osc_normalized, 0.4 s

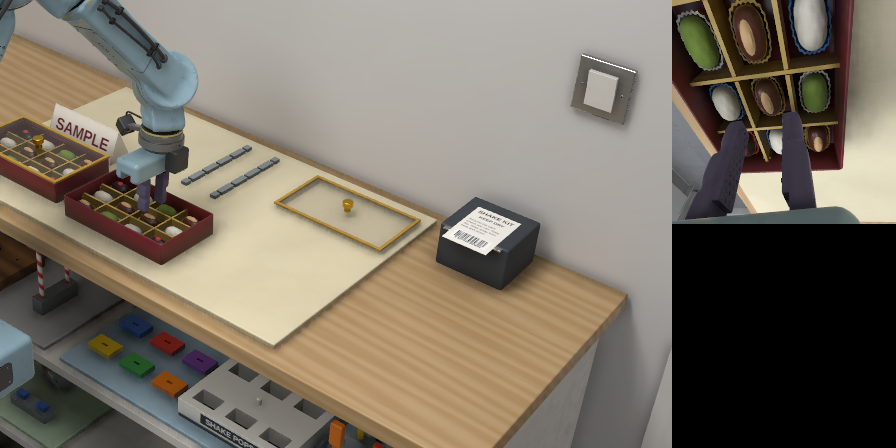R 435 -121 949, -7 2 -100, 100 4 -7, 28. Camera -643 -1139 1850, 71 45 -54, 58 -81 8

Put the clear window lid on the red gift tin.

[0.461, -0.386, 0.082, -0.009, -0.043, -0.024, 0.22]
